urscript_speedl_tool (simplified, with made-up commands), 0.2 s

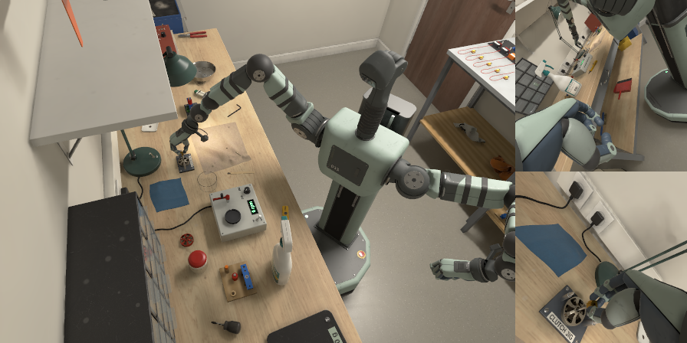R -292 1037 913, -1 100 0, -95 -1 -30, 7, tips 13 27 104, 20 46 106, 5 46 105, -8 36 47. L 583 1000 390, 0 100 1, 94 0 -35, 6, tips 14 -26 90, 15 -53 92, 5 -36 63, -9 -34 56. Base. Camera 1115, 2 79 62, 100 -2 0

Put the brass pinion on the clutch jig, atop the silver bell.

right: speedl(in_tool([0.002, 0.002, 0.009, 0.00, 0.00, 0.00]), a=5)
right: rq_move(255)
right: set_thumb([0.000, 0.000, 0.000])
right: set_index([0.000, 0.000, 0.000])
right: set_middle([0.000, 0.000, 0.000])
right: set_ring([0.000, 0.000, 0.000])
left: speedl(in_tool([0.000, 0.000, 0.000, 0.00, 0.00, 0.00]), a=5)
left: rq_move(237)
left: set_thumb([0.000, 0.000, 0.000])
left: set_index([0.000, 0.000, 0.000])
left: set_middle([0.000, 0.000, 0.000])
left: set_ring([0.000, 0.000, 0.000])
set_base([0.000, 0.000, 0.00])
